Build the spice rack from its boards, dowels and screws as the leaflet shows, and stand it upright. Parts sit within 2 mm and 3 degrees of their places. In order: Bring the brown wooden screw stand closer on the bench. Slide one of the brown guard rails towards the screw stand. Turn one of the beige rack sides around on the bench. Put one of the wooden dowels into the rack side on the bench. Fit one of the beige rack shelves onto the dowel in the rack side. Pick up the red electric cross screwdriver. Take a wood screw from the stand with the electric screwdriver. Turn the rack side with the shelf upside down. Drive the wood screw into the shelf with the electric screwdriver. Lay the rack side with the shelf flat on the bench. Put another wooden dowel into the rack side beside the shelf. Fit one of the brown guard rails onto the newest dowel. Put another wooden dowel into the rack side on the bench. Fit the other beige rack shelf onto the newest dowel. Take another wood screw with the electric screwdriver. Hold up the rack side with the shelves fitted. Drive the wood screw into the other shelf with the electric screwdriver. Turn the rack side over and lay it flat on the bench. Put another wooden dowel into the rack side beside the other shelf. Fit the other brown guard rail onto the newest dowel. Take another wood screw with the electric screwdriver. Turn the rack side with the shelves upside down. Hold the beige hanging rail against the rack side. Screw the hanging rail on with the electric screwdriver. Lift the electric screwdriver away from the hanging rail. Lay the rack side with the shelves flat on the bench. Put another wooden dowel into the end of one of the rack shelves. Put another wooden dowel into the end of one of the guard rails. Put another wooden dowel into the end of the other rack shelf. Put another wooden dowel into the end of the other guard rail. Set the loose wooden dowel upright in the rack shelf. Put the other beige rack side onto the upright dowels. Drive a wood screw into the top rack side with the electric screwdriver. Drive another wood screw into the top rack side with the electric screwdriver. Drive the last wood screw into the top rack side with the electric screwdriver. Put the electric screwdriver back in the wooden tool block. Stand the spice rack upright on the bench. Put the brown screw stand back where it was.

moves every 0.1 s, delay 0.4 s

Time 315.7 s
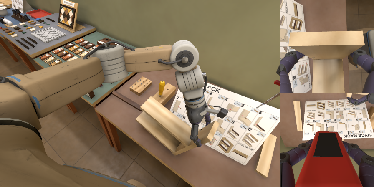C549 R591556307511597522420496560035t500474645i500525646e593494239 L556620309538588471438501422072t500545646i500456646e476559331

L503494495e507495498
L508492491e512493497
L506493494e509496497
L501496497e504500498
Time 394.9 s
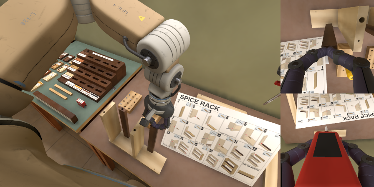C549 R592556307511597521420496560035t500473645i500524646e589489236 L516613310501600499416501554000t500504642i500495644e472520332

hold
hold
L498503499t500475484i500539470e502500499
L498495498t500503501i500509496
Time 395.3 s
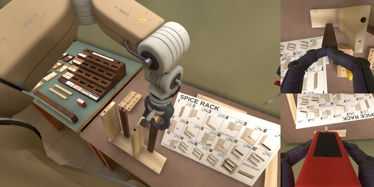C549 R592556307511597521420496560035t500473645i500524646e590489237 L516614311501600500416501554000t500504642i500495643e472520333

L499488498t500541506i500463505
L499484498t500548505i500446503
L498488498t500547501i500447502
Lt500525497
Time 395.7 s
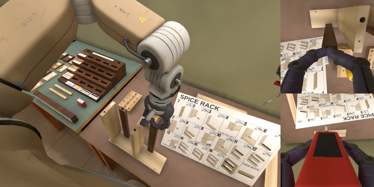C549 R592557307511597521420496560035t500473645i500524646e589489236 L516613311500600499416501554000t500505643i500495644e472519331

hold
hold
hold
B501502505
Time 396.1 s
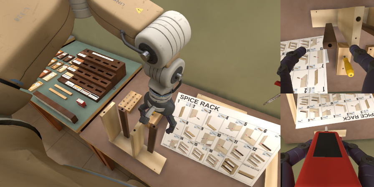C549 R592556307511597521420496560035t500473645i500524646e589489236 L515609310501600499416501554094t500556647i500445648e470516331

B502507515
B503513527
B504518538
B505523548
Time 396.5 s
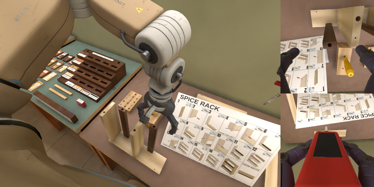C549 R592557307511597521420496560035t500473645i500524646e589489236 L515609310501600499416501554101t500559646i500441646e470516331

B506527558
B507530566
B508533571
B508535575
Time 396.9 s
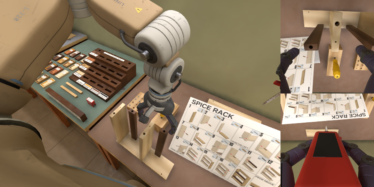C549 R591557307511597521420496560035t500473645i500524646e588489237 L515609311501600499416501554101t500559646i500441646e469517331

B507536577
B507537578
B508537579
B508536576
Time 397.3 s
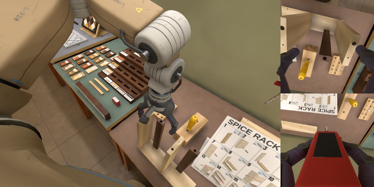C549 R592557307511597521420496560035t500473645i500524646e589489236 L515609310501600499416501554101t500559646i500441646e470516331

B507533569
B507531565
B506525555
B505522548
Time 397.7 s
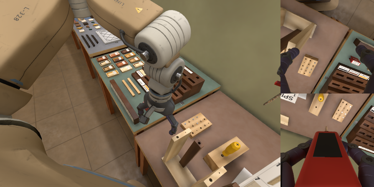C549 R592556307512597521420496560035t500473645i500524646e590489235 L515609310501600499416501554101t500559646i500441646e471516330

B504517536
B503513526
B501506514
hold
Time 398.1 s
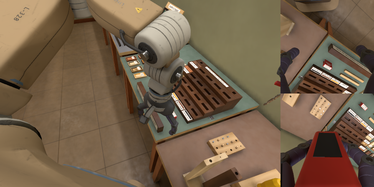C549 R592556306512597521420497560035t500473645i500524646e590488235 L516609310501600499416501554101t500559646i500441646e471516330

hold
hold
hold
hold
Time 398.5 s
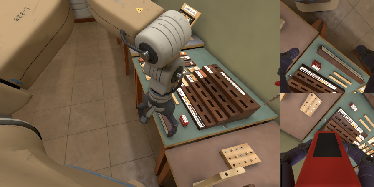C549 R592556306512597521420496560035t500473645i500524646e590489235 L516609310501600499416501554101t500559646i500441646e471516330

hold
hold
Ri500448462
hold
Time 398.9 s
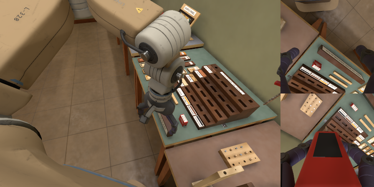C549 R592556307511597521420496560035t500473645i500524646e589489236 L515609310501600499416501554101t500559646i500441646e470516331

hold
R503509498500503501500
R508522498499506502500
R513535498498508503500
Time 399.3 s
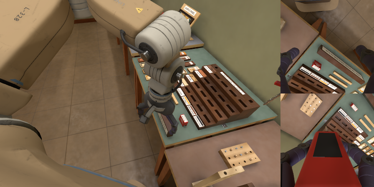C549 R592556307511597521420496560035t500473645i500524646e589489236 L515609310501600499416501554101t500559646i500441646e470517331

R517544498498511503500
R519551497497513504500
R520554497497513504500
R520553497498513504500e517532513
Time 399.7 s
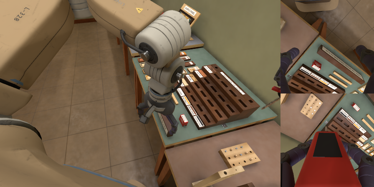C549 R595566307510598519425495566035t500473645i500524646e595493238 L516609310501600499416501554101t500559646i500441646e471517331

R520554497498514504500e515534513
R520554497498514504500e513537513
R520553497497513504500e512544513
R520554497497513504500
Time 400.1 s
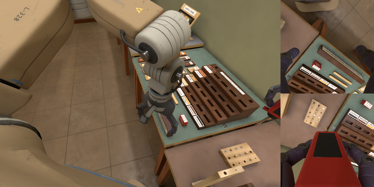C549 R604589306507599513439494579035t500473645i500524646e603506243 L515609310501600499416501554101t500559646i500441646e470516331

R520553497498513504500
R518551498498513504500
R517545498498512504500
R512534498499509502500
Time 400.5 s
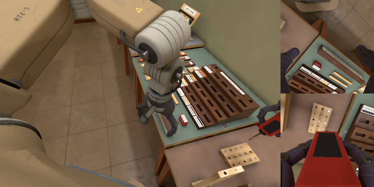C549 R613613305503600507457495590035t500473645i500524646e609524248 L515609310501600499416501554101t500559646i500441646e470516331

R508522498500506501500
R503510499
hold
hold
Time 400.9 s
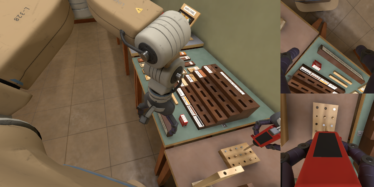C549 R620634304498600504473496596035t500473645i500524646e608540252 L515609310501600499416501554101t500559646i500441646e470516331

hold
hold
hold
R498496498
R497496498
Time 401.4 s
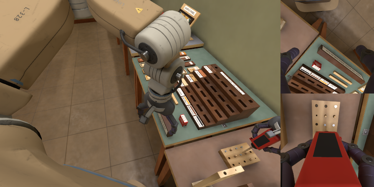C549 R622637305498600504476495597035t500473645i500524646e607543253 L515609310501600499416501554101t500559646i500441646e470516331

hold
hold
hold
R499502497498500500500
R499506497497500500500
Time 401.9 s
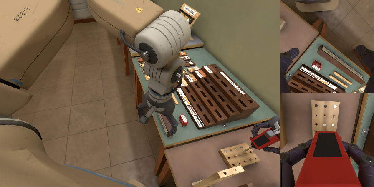C549 R621637305498600504476495597035t500473645i500524646e607543252 L515609310501600499416501554101t500559646i500441646e470516331

R499506498498500500500
R499503498
R499503497
R499502497
R498502498
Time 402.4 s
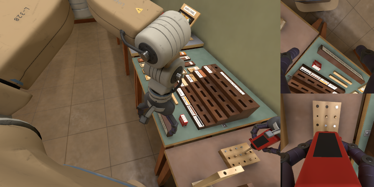C549 R622639304498600502476498597035t500473645i500524646e604546255 L515609310501600499416501554101t500559646i500441646e470516331

R498501498
hold
hold
hold
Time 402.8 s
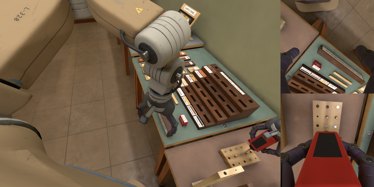C549 R622641304498600501476498597035t500473645i500524646e603548255 L515609310501600499416501554101t500559646i500441646e470516331

hold
hold
R498493497
R498484497e499497500
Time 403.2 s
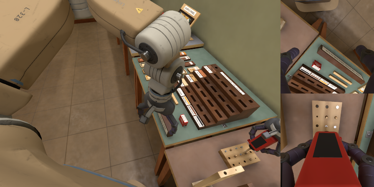C549 R622641305498600502476498597035t500473645i500524646e604548255 L515609310501600499416501554101t500559646i500441646e470517331

R499474498
R499470497
R498472497
R498479497
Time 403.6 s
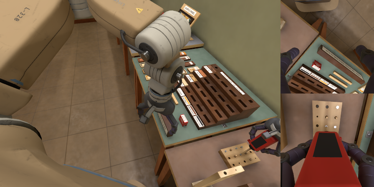C549 R622640305498600501476498597035t500473645i500524646e604547255 L515609310501600499416501554101t500559646i500441646e470517331

R498487497
hold
hold
hold
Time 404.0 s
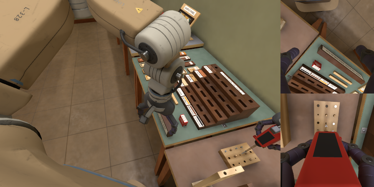C549 R622629304498600502476498597035t500473645i500524646e606540254 L515609310501600499416501554101t500559646i500441646e470516331

hold
hold
R497498497
hold
R498498497
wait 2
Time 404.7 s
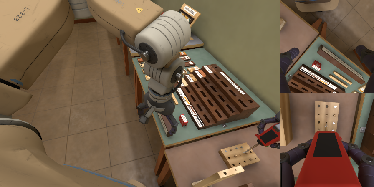C549 R622628304498600501476498597035t500473645i500524646e606540253 L515609310501600499416501554101t500559646i500441646e470516331

R494489489500496500500
R488479480500491500500
R483469471500485500500
R478463465499481499500
R476457462499479499500e515462469
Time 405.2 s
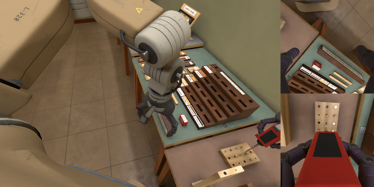C549 R621628304498600501475498597035t500473645i500524646e608538251 L515609310501600499416501554101t500559646i500441646e470516331

R474455460499478500500e509459470
R474455459499477500500e504460470
R474456459499477500500e500462470
R475458461499479500500e497466471
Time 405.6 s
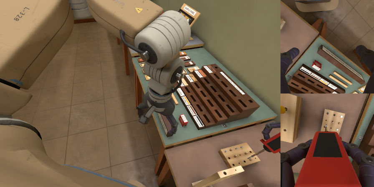C549 R614615292499600501453498588035t500473645i500524646e618525238 L515609310501600499416501554101t500559646i500441646e470516331

R477461465498481500500e493467473
R482469472498484500500e492474479
R487478481498489500500e495485486
R493487490e498494494
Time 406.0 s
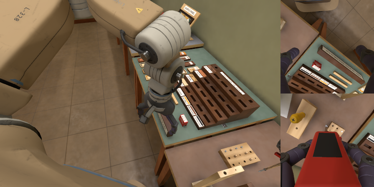C549 R603597275500600501427499568035t500473645i500524646e619508224 L515609310501600499416501554101t500559646i500441646e470517331

R497494496499498501500e499498500
Re499499502
R498498500
hold
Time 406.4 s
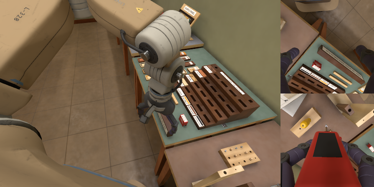C549 R597586265501600501415500552035t500473645i500524646e618501216 L515609311501600499416501554101t500559646i500441646e470516331

B498497496
B493493490
B488487483
B484482476
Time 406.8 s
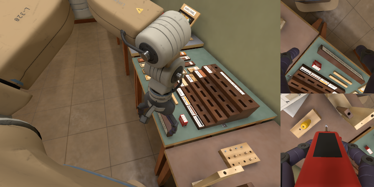C549 R597585265500600500414500552035t500473645i500524646e617501216 L515609310501600499416501554101t500559646i500441646e470517331

B479477469
B475473463
B471468457
B467465452
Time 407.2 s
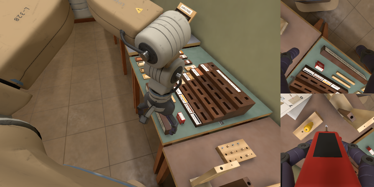C549 R597585264500600500414500552035t500473645i500524646e618501212 L515609310501600499416501554101t500559646i500441646e472516329

B464463449
B461460444
B460458442
B459457441
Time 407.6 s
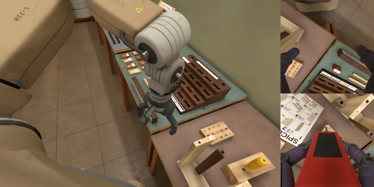C549 R597585264500600500414500552035t500473645i500524646e618501211 L515609310501600499416501554101t500559646i500441646e473516328

B459457440
B458456439
B459457441
B460459443
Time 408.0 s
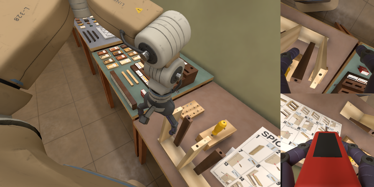C549 R597585265500600500414500552035t500473645i500524646e618501211 L515609310501600500416501554101t500559646i500441646e473516329

B463461446
B466464450
B469468456
B473471461
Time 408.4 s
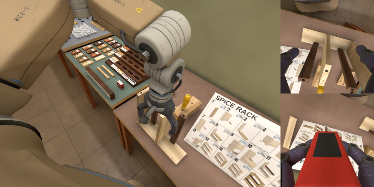C549 R597586265500600500414500552035t500473645i500524646e617501211 L515609310500600499416501554101t500559646i500441646e473517329

B477475466
B482480473
R498498500 B486485479
B491490487
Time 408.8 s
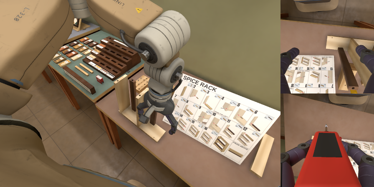C549 R597586265500600500414500552035t500473645i500524646e617501214 L515609311500600499416501554101t500559646i500441646e471517330

B496495494
hold
hold
hold
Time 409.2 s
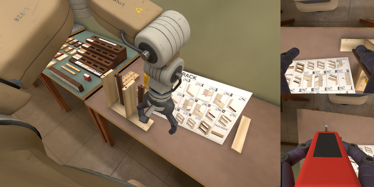C549 R597586265500600500414500552035t500473645i500524646e617501217 L515609311500600500416501554101t500559646i500441646e470517332

hold
hold
R498502499e506516506 L499503499e499516505
R498509500e514537510 L498511500e499536510
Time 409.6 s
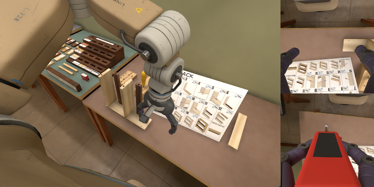C549 R597586265500600500414500552035t500473645i500524646e617501216 L515609311501600499416501554101t500559646i500441646e470517331

R499516501e513543510 L498518501e500548510
R499519500e506534506 L499520500e501548507
R498517499e501523503 L499518499e501537504
R497508498e499512502 L498509498e501518501
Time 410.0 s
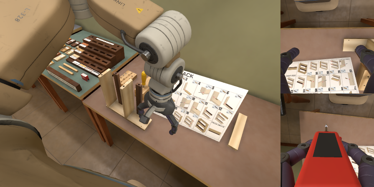C549 R597586265500600500414500552035t500473645i500524646e621507218 L516609311501600499416501554101t500559646i500441646e470522334

Re499504502
hold
R499498500
hold
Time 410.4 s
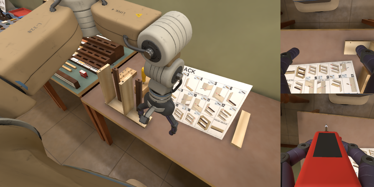C549 R597586264500600500414500552035t500473645i500524646e622510218 L515609310501600499416501554101t500559646i500441646e470529335

hold
L498505504501495500500t500499500i500501500e500500500
L498511509502489500500e500497499
L498518514503483500500e502497498
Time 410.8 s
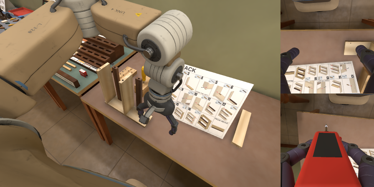C549 R597586265500600500414500552035t500473645i500524646e622509219 L515609310501600499416501554101t500559646i500441646e470529335

L497523518504478501500e504498498
L497526521504474501500e507501497
L497527521505474501500e509505497
L497528521505474500500e509512498
